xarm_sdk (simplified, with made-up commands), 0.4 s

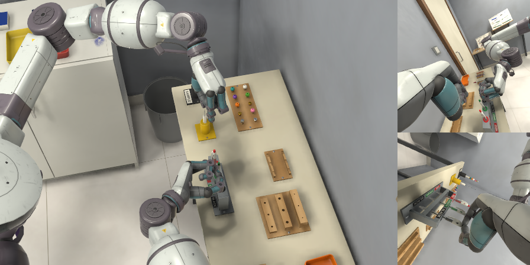R 708 43 950, 98 -9 -19, 10 100 1, 0, tips 24 46 133, 28 67 135, 9 55 81. L 722 162 1078, -4 -34 -94, -20 92 -33, 0, tips 30 -55 100, 26 -60 154, 8 -54 93. Base. Camera 416 -693 2241, 17 56 -81, 94 -34 -3
right.set_servo_cartesian([708.1, 43.1, 949.8, 177.0, 78.9, 171.5])
right.set_gripper_position(0)
right.move_thumb(23.9, 46.2, 133.2)
right.move_index(27.8, 67.1, 135.2)
right.move_middle(9.0, 55.0, 80.6)
left.set_servo_cartesian([722.2, 162.0, 1077.8, -160.6, -5.8, -169.9])
left.set_gripper_position(0)
left.move_thumb(29.5, -54.8, 99.7)
left.move_index(26.1, -60.2, 153.8)
left.move_middle(8.3, -54.3, 93.0)
base.move(0.0, 0.0, 0.0)

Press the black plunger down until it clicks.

right.set_servo_cartesian([708.2, 43.0, 953.7, 177.0, 78.9, 171.4])
right.move_thumb(25.1, 49.7, 131.3)
right.move_index(28.5, 63.4, 133.3)
right.move_middle(9.0, 55.1, 80.5)
left.set_servo_cartesian([722.3, 162.0, 1078.0, -160.6, -5.8, -169.9])
left.move_thumb(29.7, -55.0, 99.8)
left.move_index(26.1, -59.5, 153.1)
left.move_middle(8.0, -54.1, 93.0)
